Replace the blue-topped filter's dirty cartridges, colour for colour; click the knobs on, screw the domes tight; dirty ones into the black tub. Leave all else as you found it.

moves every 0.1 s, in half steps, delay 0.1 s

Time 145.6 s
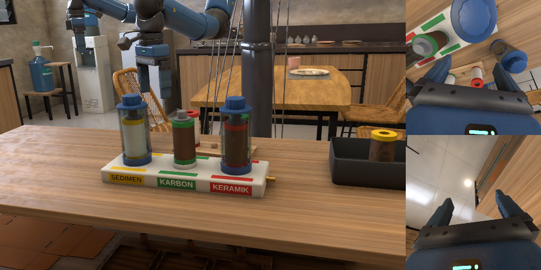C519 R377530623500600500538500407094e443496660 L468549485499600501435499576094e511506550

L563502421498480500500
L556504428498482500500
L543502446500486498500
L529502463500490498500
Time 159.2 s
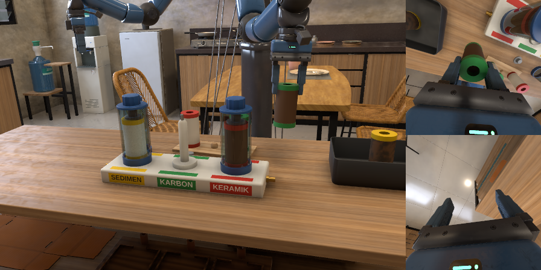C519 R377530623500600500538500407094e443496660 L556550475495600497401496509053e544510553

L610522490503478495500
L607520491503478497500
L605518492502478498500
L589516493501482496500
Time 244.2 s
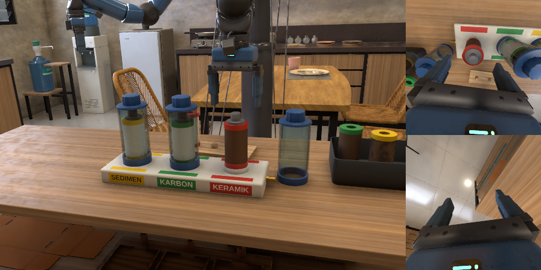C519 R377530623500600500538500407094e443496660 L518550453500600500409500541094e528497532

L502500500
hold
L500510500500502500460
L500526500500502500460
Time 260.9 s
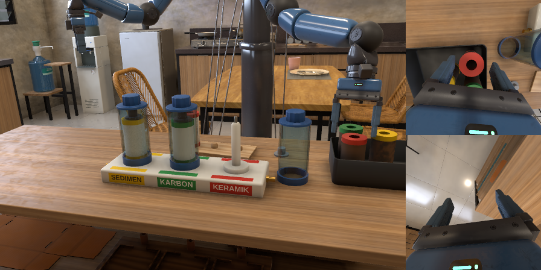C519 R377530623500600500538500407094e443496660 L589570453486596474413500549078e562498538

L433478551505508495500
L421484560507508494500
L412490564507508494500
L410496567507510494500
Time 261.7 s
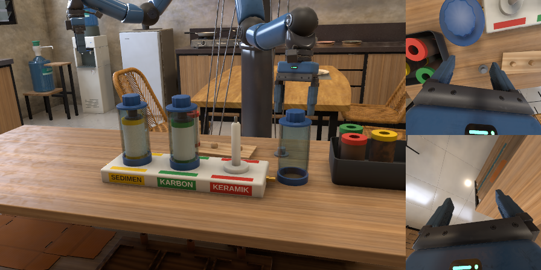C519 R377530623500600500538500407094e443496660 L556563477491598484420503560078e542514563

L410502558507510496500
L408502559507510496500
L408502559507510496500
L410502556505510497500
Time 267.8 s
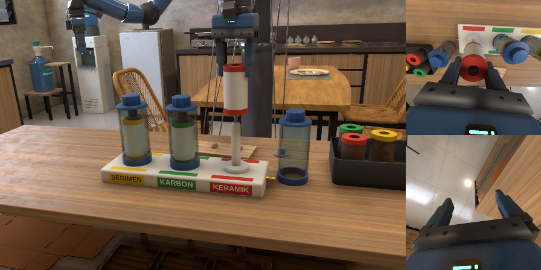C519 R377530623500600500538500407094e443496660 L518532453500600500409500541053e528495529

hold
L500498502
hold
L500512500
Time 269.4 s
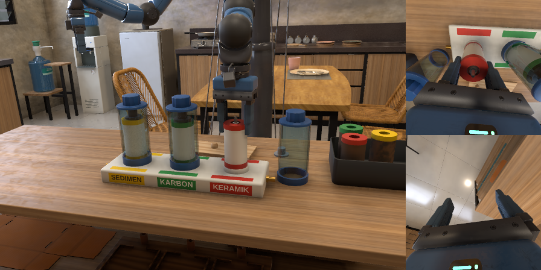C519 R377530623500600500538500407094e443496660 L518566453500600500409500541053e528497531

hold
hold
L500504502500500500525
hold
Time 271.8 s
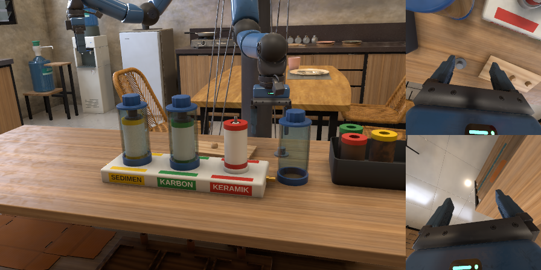C519 R377530623500600500538500407094e443496660 L547581488499600499401499516078e538515566

L547548547502488500500
L534534534502492500500
L521520520
L508508508500498500500
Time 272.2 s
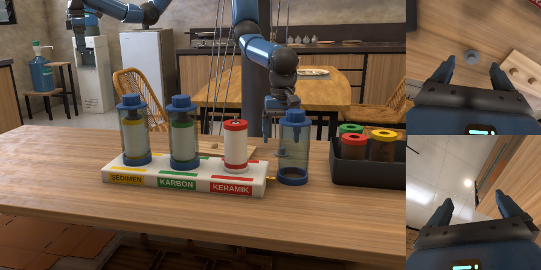C519 R377530623500600500538500407094e443496660 L556590497500600500400500508078e539517573

hold
L500500500
hold
L500508500500500498472
L500526500
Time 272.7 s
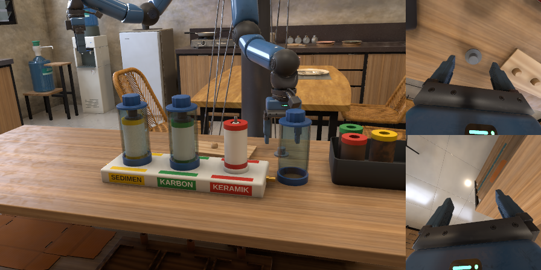C519 R377530623500600500538500407094e443496660 L556591497500600500400500508078e540517574

L500536500
L500534500
L500522500
L500510500
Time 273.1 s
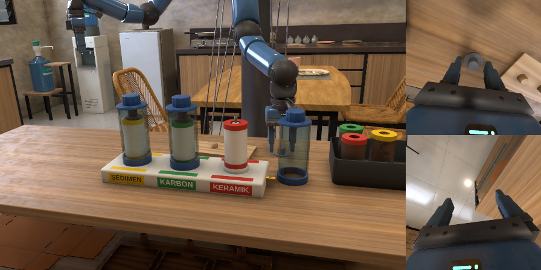C519 R377530623500600500538500407094e443496660 L556598498500600500400500508050e540517573

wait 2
L500498500500500500460
L500498500500500500460
L502500500500500500460
hold
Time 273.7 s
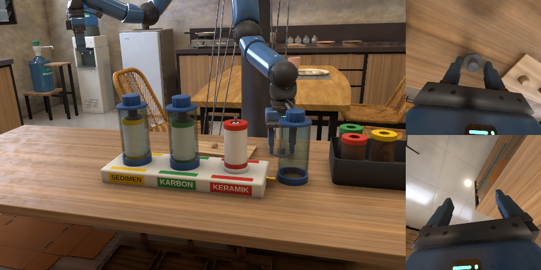C519 R377530623500600500538500407094e443496660 L556599497500600500400500508050e540517572

L500500500500500500460
L500498500500500500466
hold
hold
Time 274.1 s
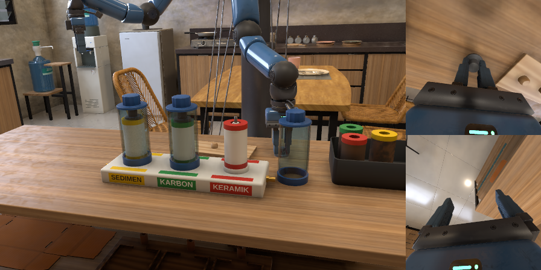C519 R377530623500600500538500407094e443496660 L556599497500600500400500508023e540517572

L500496500
L500474498
L495450495
L481434480500504500500
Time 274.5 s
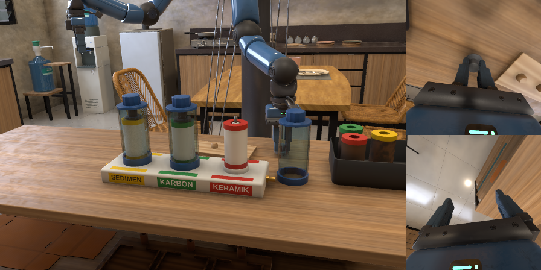C519 R377530623500600500538500407094e443496660 L556595497500600500400500508023e540517573

L465424461500510502500
L454422447500512502500
L448426438500512500500
L445428434500514500500
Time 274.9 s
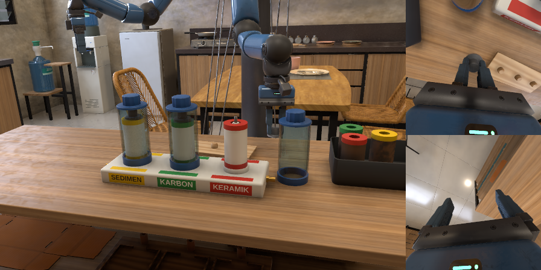C519 R377530623500600500538500407094e443496660 L548578488500600500401500515023e539516569

L442430433498514502500
L443430435498514502500
L443430435500514502500
L442432433500516500500
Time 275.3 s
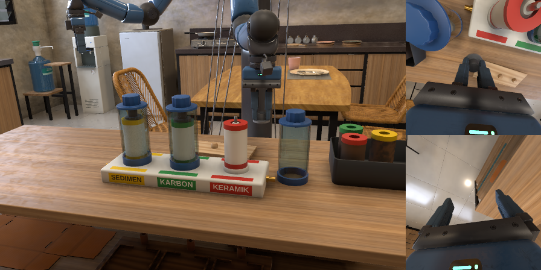C519 R377530623500600500538500407094e443496660 L535563473500600499403500525023e537512555

L442438433500516500500
L443452435500514500500
L448472442500512500500
L462496455500512500500
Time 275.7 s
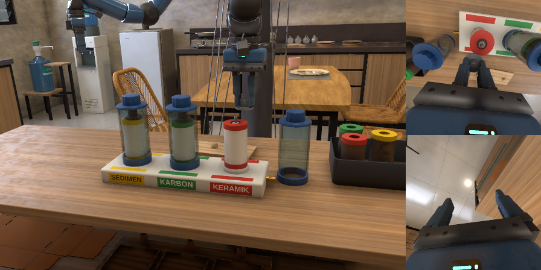C519 R377530623500600500538500407094e443496660 L523551459500600500407500536023e532503540

L475512471500510500500
L489512486
hold
hold
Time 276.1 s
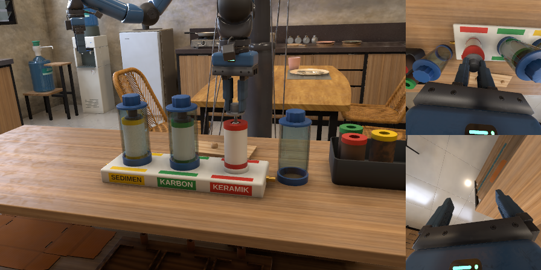C519 R377530623500600500538500407094e443496660 L518553453500600500409500541023e529498532

hold
L502506500
L502514500
L500518500
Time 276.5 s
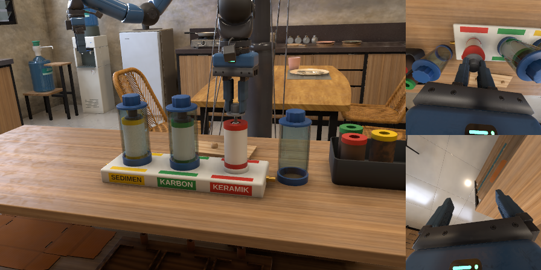C519 R377530623500600500538500407094e443496660 L518554453500600500409500541023e529498532

L500518500
L500520500
L500518500
hold
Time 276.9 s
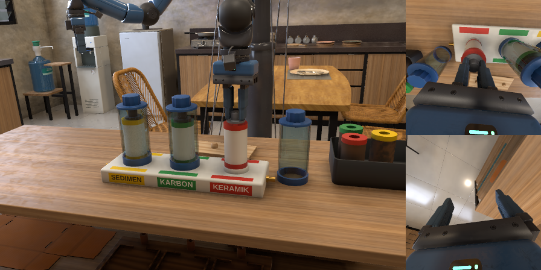C519 R377530623500600500538500407094e443496660 L518558453500600500409500541023e529498532

L500506502
hold
hold
L500516502
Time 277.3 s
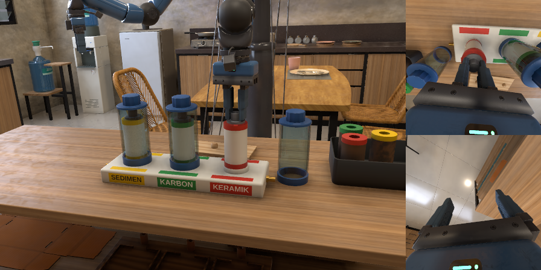C519 R377530623500600500538500407094e443496660 L518558453500600499409500541023e529498532

L500524502
L502534502
L502540500
L502542502
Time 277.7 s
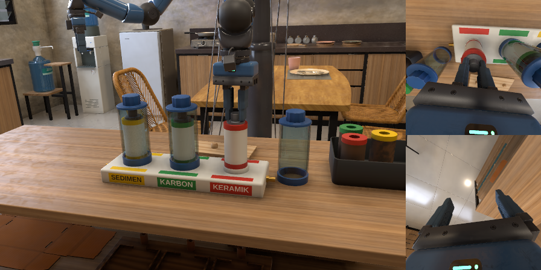C519 R377530624500600499538499407094e443496660 L518558453500600498409500541023e529497532

hold
hold
hold
L502516502
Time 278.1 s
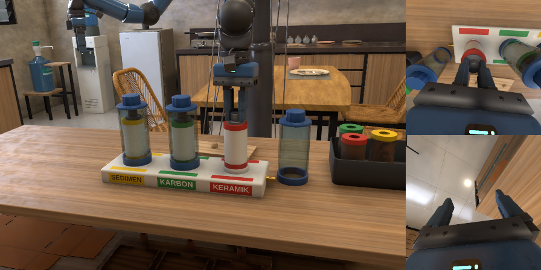C519 R377530624500600499538499407094e443496660 L518559453499600498409500541023e529497532

L502496502
L500492502
hold
hold
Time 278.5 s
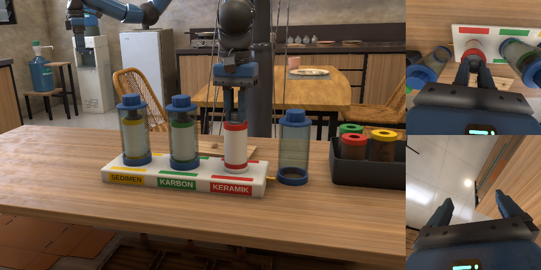C519 R377530622500600500538500407094e443496660 L518559453500600500409500541023e529498533

hold
L502490500500500500540
L502490500500500500540
L500490502500500500540
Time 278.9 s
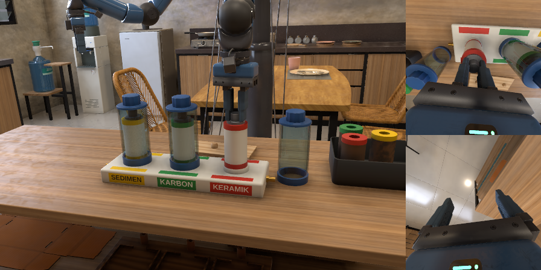C519 R377530623500600500538500407094e443496660 L518559453500600500409500541023e529498532

L501494504500500500540
L501500504500500500540
L500502500500500500537
hold
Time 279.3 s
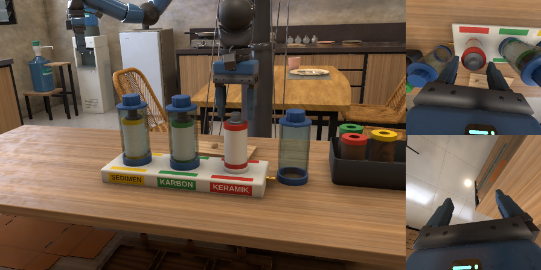C519 R377530623500600500538500407094e443496660 L518557453500600500409500541063e529498532

hold
hold
hold
L502494502
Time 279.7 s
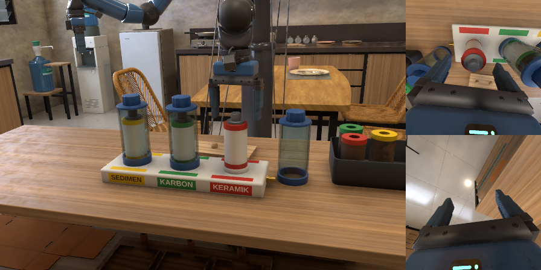C519 R377530623500600500538500407094e443496660 L518558453500600500409500541094e529498532

L502478502
L502462500
L512460499500498500500
L527466502500494500500
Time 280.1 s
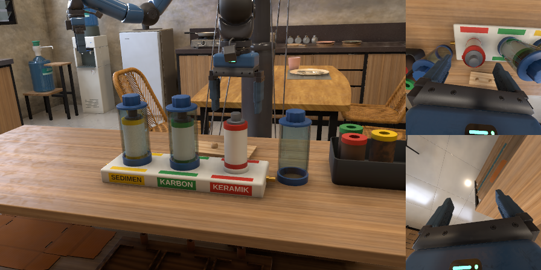C519 R377530623500600500538500407094e443496660 L519552453500600500409500541094e529498532

L550482505500488500500
L573496507500484500500
L590504507502482500500
L596506508502480498500
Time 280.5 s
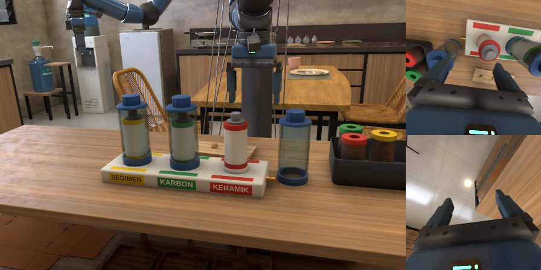C519 R377530623500600500538500407094e443496660 L531549454500600500405500532094e533499533

L593508506500480498500
L583512506500482500500
L563514507500486500500
L542510503500492500500
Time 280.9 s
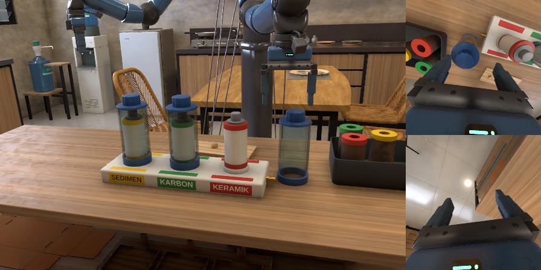C519 R377530623500600500538500407094e443496660 L551551455500600500402500518094e541500534

L521506502500496500500
hold
hold
hold
